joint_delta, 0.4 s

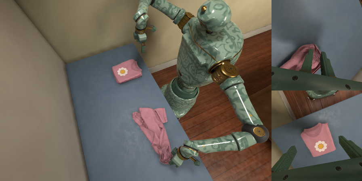R joints 127 42 -97 108 -106 115 -152, 454 -175 299, 0 0 -100, 0 100 0, 110. L joints 102 87 -112 96 84 -61 -25, 472 587 68, 36 22 -91, 79 45 42, 19. Torso joints 269. Base. Camera 662 505 971, -10 -45 -89, -96 27 -2

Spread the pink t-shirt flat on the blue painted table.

L500502501501502498499531
